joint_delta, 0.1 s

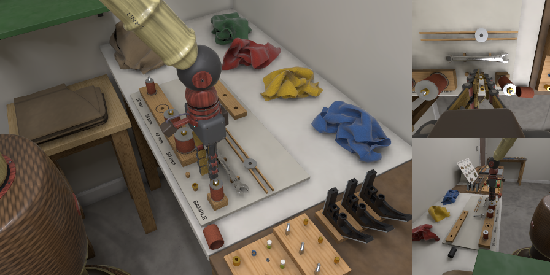R joints 17 12 37 97 0 33 -18, 523 -152 59, 1 -1 -100, 2 -100 1, 11. Torso joints 244. Base. Camera 310 -681 705, 27 67 -69, 90 -43 -7

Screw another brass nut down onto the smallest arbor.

R467463488522503527380497
